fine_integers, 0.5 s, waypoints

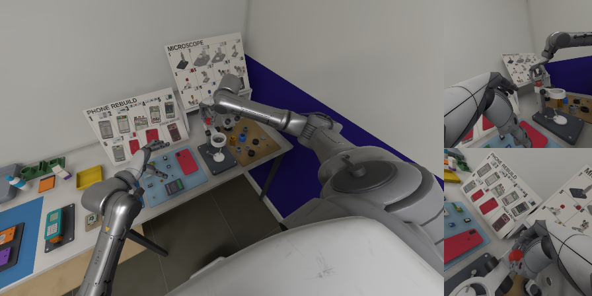R 696 -284 206, -1 0 -100, 94 33 -1, 22, tips 16 33 133, 26 69 135, 7 72 135, -11 44 64. L 553 -31 222, 19 -66 -73, -80 33 -50, 104, tips 9 10 133, 25 -112 135, 7 -113 135, -11 -113 131. Base. Head -29 50. Camera 124 -39 741, 56 -31 -77, -49 -87 0
69561,-28399,20646,-18069,-25574,139,2161,1567,3263,13341,2596,6882,13484,696,7206,13479,-1060,4361,6377,55263,-3140,22228,13530,-24263,10645,10370,877,988,13310,2491,-11247,13484,651,-11255,13531,-1136,-11318,13131,0,0,0,-5071,8726

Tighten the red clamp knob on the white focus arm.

69721,-28277,20748,-28452,-13370,90,2313,1563,3143,13349,2599,6915,13402,743,7326,13526,-1061,4318,6379,55234,-3081,22240,13537,-24264,10651,10370,877,987,13311,2492,-11248,13484,651,-11251,13532,-1136,-11318,13131,-12,-12,-9,-5045,8730
